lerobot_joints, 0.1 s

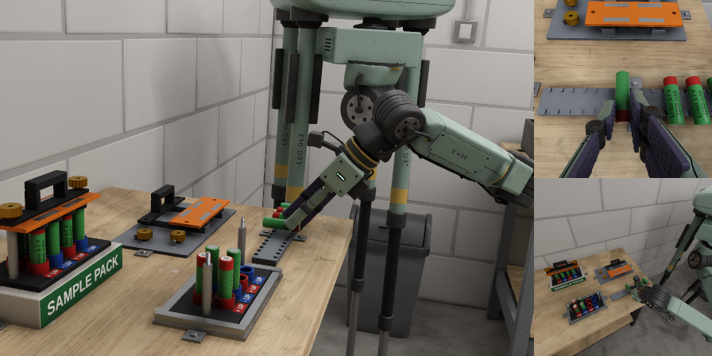R joints -45 74 74 121 72 81 37, 572 -231 846, -24 -58 -78, -92 38 1, 17. Torso joints 580. Base. Camera 1518 -432 1165, -96 15 -25, 14 99 6
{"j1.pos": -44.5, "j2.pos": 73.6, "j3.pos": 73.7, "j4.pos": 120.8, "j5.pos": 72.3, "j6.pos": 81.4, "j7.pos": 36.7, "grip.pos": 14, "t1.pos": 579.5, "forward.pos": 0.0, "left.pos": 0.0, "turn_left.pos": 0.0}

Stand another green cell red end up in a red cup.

{"j1.pos": -38.6, "j2.pos": 81.5, "j3.pos": 69.9, "j4.pos": 116.7, "j5.pos": 70.6, "j6.pos": 84.9, "j7.pos": 35.5, "grip.pos": 8, "t1.pos": 579.8, "forward.pos": 0.0, "left.pos": 0.1, "turn_left.pos": 0.0}
